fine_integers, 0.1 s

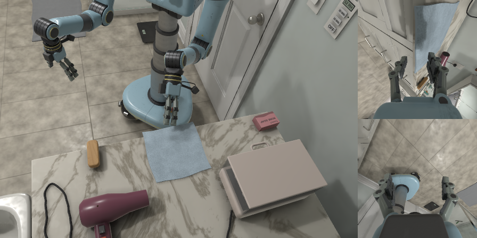R 515 -241 790, 0 0 -100, 0 -100 0, 104. L 550 307 877, 72 32 -62, 45 47 76, 50. Camera 1044 517 1694, -53 -18 -83, -47 88 11
51480,-24100,79009,-31413,-2,11,10400,54993,30684,87700,10503,21685,8920,5009

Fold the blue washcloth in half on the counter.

51541,-24091,78951,-31418,1,5,10400,56296,32037,86087,10366,20631,10182,5010
